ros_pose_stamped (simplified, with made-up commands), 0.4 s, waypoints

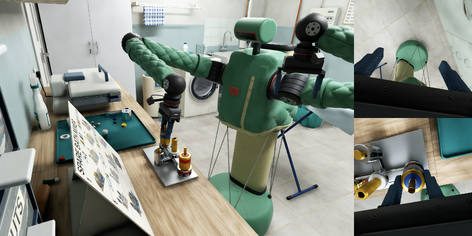R 695 -5 946, 18 -5 -98, -29 -96 0, 41. L 416 362 1157, -1 0 -100, 50 -86 0, 110. Base. Camera 1227 622 1384, -63 -66 -41, -73 68 2
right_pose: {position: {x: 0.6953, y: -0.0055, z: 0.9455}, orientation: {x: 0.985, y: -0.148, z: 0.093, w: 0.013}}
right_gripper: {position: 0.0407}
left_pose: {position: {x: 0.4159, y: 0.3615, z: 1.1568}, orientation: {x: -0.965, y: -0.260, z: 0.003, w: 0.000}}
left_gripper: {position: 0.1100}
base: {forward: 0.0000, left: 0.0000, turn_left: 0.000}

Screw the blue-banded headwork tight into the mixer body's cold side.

right_pose: {position: {x: 0.6956, y: -0.0056, z: 0.9407}, orientation: {x: 0.984, y: -0.148, z: 0.094, w: 0.014}}
right_gripper: {position: 0.0558}
left_pose: {position: {x: 0.4162, y: 0.3617, z: 1.1566}, orientation: {x: -0.967, y: -0.254, z: 0.002, w: 0.001}}
base: {forward: 0.0003, left: 0.0007, turn_left: 0.000}
